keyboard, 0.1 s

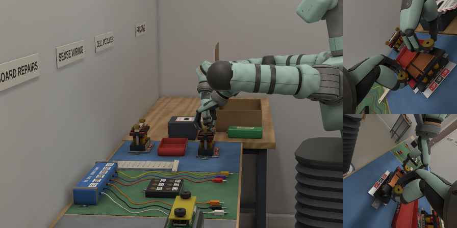R 128 483 2103, 1 100 1, -19 1 -98, 18, tips 13 25 104, 20 56 105, 6 56 105. L 115 482 1996, 1 100 0, 96 -1 -28, 18, tips 13 -25 104, 20 -56 105, 5 -56 105. Base. Camera 588, 0 21 98, 100 2 0

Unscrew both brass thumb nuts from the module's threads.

R> q2 x1 thumb 1 -2 1 index 0 2 1 middle 0 2 1 L> q2 thumb 0 2 1 index 0 -2 0 middle 0 -2 1
